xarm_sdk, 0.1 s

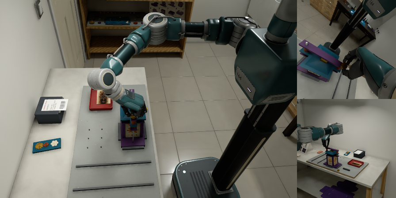R 512 -22 236, -1 0 -100, -99 11 1, 19, tips 14 29 124, 24 64 125, 6 62 125, -9 40 63, -21 39 57. Base. Camera 609 552 916, -18 -68 -71, -98 20 6
arm.set_servo_cartesian([512.1, -22.2, 235.9, 179.4, 0.0, -96.3])
arm.set_gripper_position(166)
arm.move_thumb(13.8, 29.4, 123.7)
arm.move_index(23.9, 64.1, 125.1)
arm.move_middle(6.3, 62.3, 124.7)
arm.move_ring(-9.4, 40.4, 63.4)
arm.move_little(-20.7, 39.5, 57.4)
base.move(0.0, 0.0, 0.0)

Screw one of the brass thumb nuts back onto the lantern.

arm.set_servo_cartesian([511.4, -24.1, 235.4, 179.4, -0.5, -126.3])
arm.set_gripper_position(32)
arm.move_thumb(16.8, 41.4, 120.7)
arm.move_index(22.8, 58.2, 123.3)
arm.move_middle(6.3, 57.1, 123.0)
arm.move_ring(-10.4, 40.4, 60.4)
arm.move_little(-20.2, 39.3, 55.4)
base.move(0.0, -0.1, 0.0)
